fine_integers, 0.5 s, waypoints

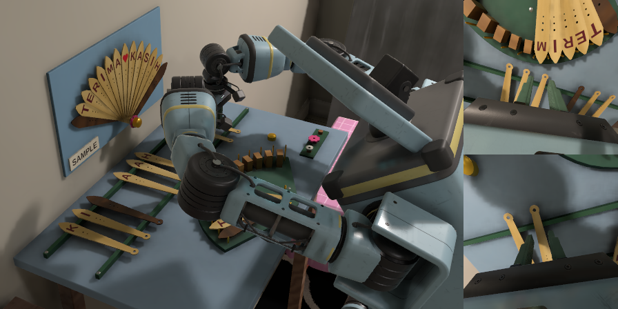R 644 -197 843, 0 0 -100, 4 100 0, 29. L 581 60 890, -1 -2 -100, -9 100 -2, 29. Base. Camera 45 1042 1700, 33 -75 -57, -91 -42 3
64393,-19717,84335,-552,-31385,1,2942,58123,5981,88962,1379,-31284,272,2877,0,0,0

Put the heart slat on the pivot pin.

64408,-19723,84308,-553,-31378,-6,2942,64399,7615,84545,469,-31391,253,2877,9,-15,-1
